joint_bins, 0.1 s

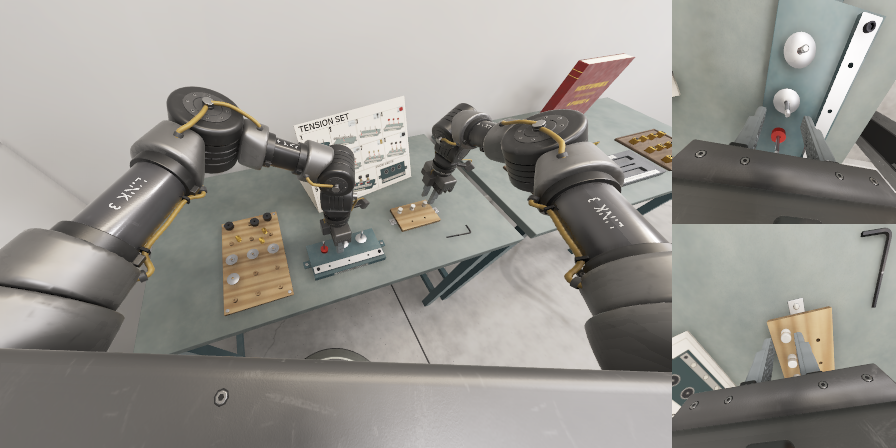R joints 89 14 -128 40 -62 27 14, 677 -308 56, 0 0 -100, -94 -33 0, 29. L joints 91 -2 -117 88 -63 2 110, 486 10 50, 1 0 -100, -94 -33 -1, 50. Torso joints 808. Base. Camera 124 1 645, 59 2 -81, 3 -100 0

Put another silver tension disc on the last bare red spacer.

128 128 128 127 128 128 128 67 129 139 128 143 127 122 130 115 128 128 128 128
